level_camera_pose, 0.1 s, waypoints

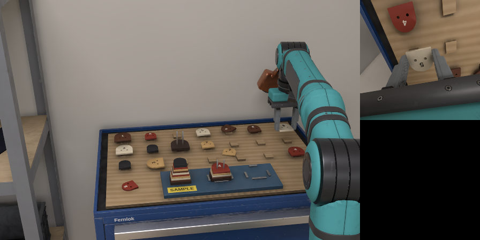R 319 629 1238, 0 100 0, -99 0 -13, 43. Base. Camera 705, 0 44 90, 100 1 0
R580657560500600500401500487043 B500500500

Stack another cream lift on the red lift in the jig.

R572652552500600500401500486033
